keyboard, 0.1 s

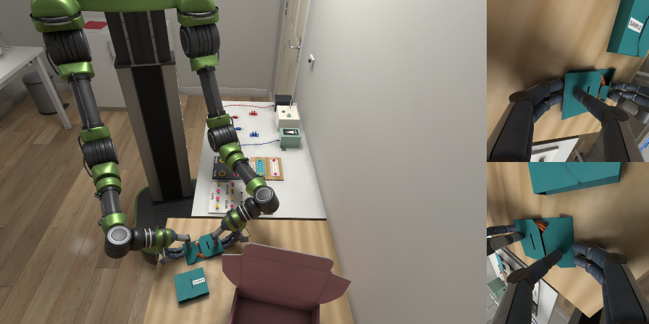R -178 910 523, 49 85 20, -79 53 -32, 15, tips 0 -17 146, 12 15 146, -12 15 146. L -50 908 549, -42 89 -17, -83 -45 -33, 15, tips 0 17 145, 12 -16 147, -12 -16 147. Base. Camera 1692, 2 68 73, 100 -3 0

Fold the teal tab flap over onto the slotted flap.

R> d2 l1 L> z2
